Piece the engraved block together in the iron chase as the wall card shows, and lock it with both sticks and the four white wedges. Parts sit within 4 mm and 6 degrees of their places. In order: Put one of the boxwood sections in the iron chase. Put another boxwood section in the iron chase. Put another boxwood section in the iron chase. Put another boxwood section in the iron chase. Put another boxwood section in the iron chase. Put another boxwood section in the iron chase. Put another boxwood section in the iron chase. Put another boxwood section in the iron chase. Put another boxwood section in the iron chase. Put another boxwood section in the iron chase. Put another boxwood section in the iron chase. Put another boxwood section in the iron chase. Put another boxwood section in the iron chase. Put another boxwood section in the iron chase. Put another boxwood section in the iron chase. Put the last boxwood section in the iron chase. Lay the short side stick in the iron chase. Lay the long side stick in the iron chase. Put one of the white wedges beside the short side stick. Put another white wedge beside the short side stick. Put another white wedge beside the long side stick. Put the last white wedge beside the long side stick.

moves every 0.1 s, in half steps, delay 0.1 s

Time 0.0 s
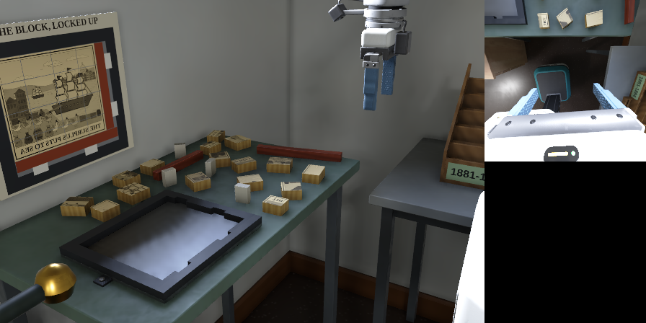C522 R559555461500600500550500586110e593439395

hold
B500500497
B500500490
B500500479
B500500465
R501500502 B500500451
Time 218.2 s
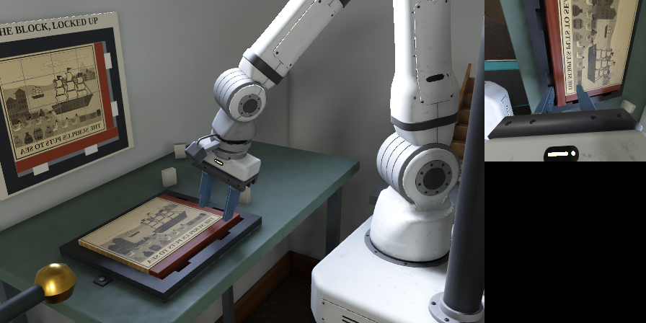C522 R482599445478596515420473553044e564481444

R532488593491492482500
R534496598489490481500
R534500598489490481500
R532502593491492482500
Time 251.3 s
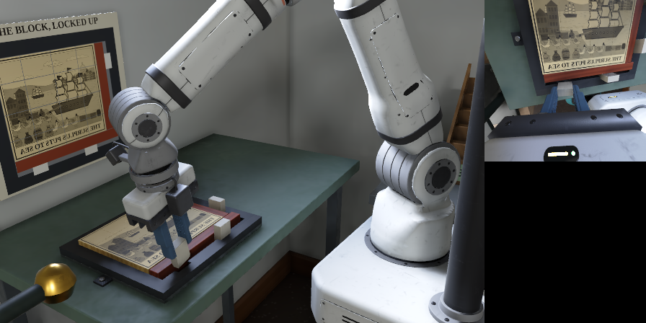C522 R468600413512598517556479580029e533491430

R499506498
R499506498499502503500
R500508500490502508500
R503508503483500513500
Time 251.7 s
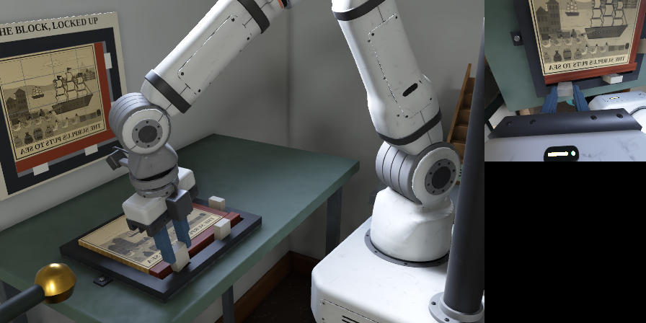C522 R467602413511598517556480580029e533491430

R504508505480500514500
R504512505481500513500
R503512503486500509500
R503508501
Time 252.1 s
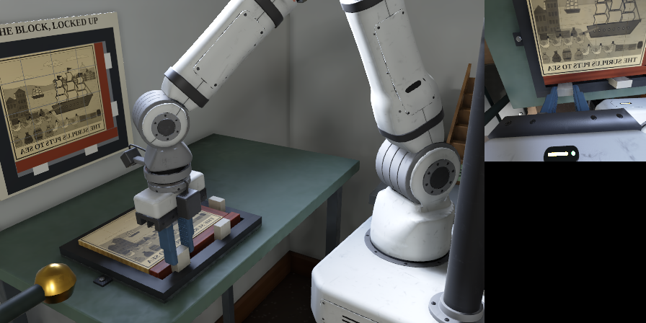C522 R468604414501600503558497582029e538488434

R500504500498500501500
hold
hold
R500500500
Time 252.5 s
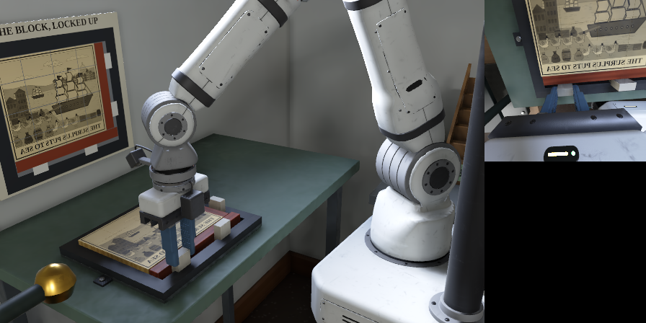C522 R468605414499600500558500582029e539488435

hold
hold
hold
R500500500500500500510
R500500500500500500509
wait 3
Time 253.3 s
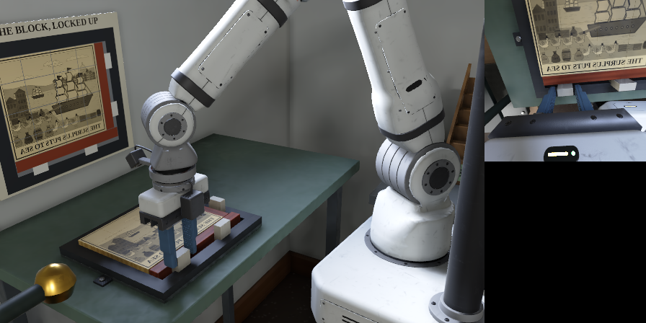C522 R468605414499600500558500582038e539488435

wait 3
R500488500500500500522
R502474499
R504452500
R509436501
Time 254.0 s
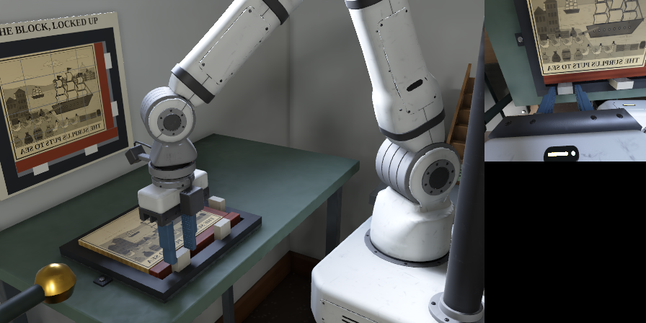C522 R468603414499600500558500582040e540487435

R520426503
R532424505
R541428508
R548440510499500498500
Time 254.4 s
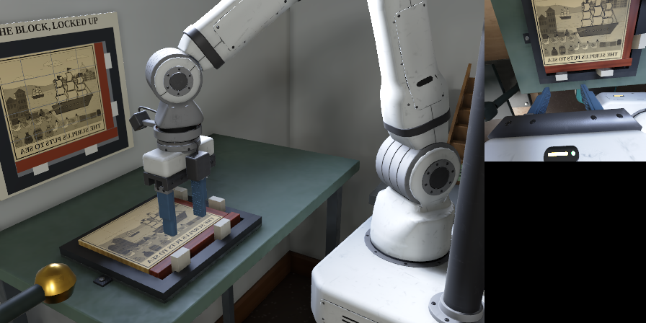C522 R472588414499600500558500582060e551484438

R548462510
R545480507
R534492505
R523498504
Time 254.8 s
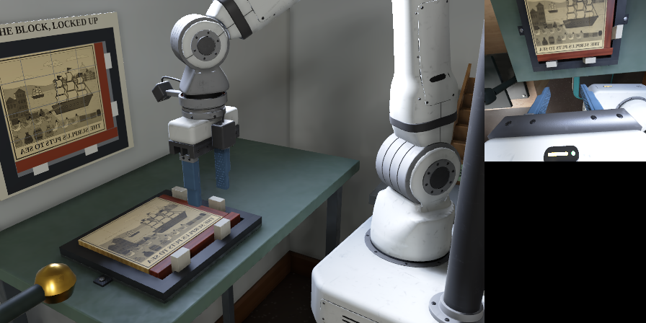C522 R482578416500600500558500582060e564482442

R510500503
hold
hold
R500500500
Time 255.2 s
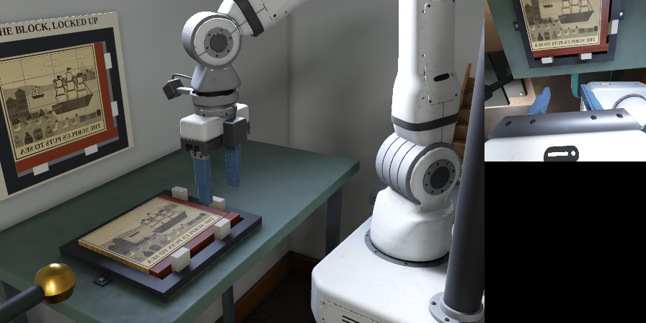C522 R485578417500600500558500582060e567481443

hold
hold
hold
hold
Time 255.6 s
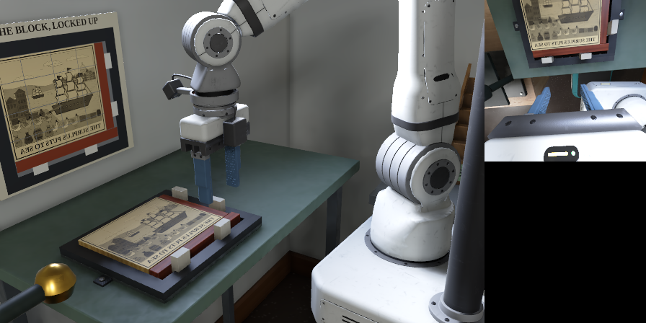C522 R485578417500600500558500582060e567481443

hold
hold
hold
hold
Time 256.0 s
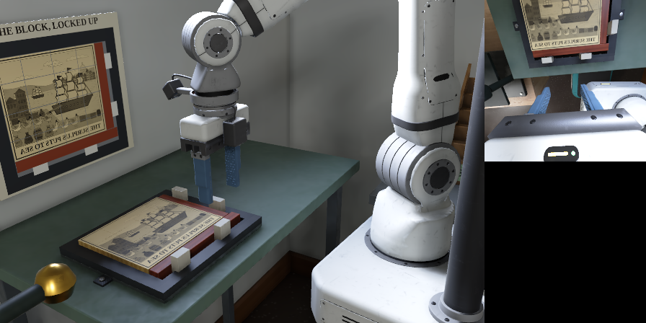C522 R485578417500600500558500582060e567481443

done
